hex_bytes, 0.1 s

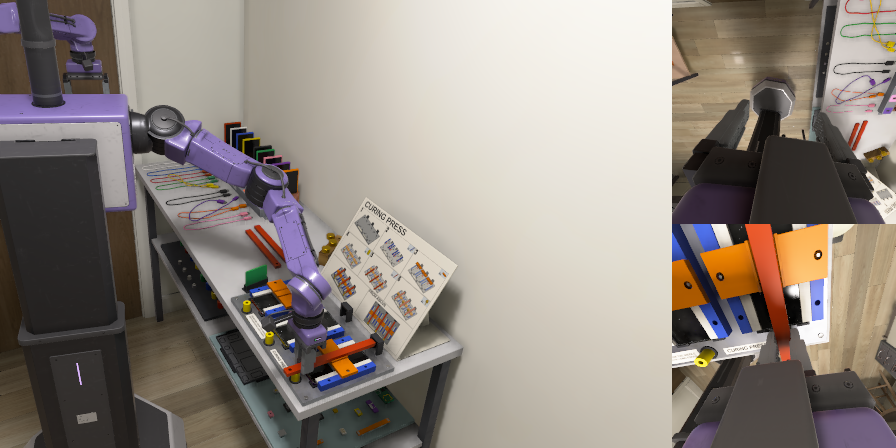R 5 883 944, 1 100 -2, 52 -2 -86, 19. L -718 549 1672, 0 100 0, 95 0 32, 94. Base. Camera 923, 4 48 88, 100 -9 0

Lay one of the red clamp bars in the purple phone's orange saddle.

8387FE800800800800FFF800800800800800800000800800800
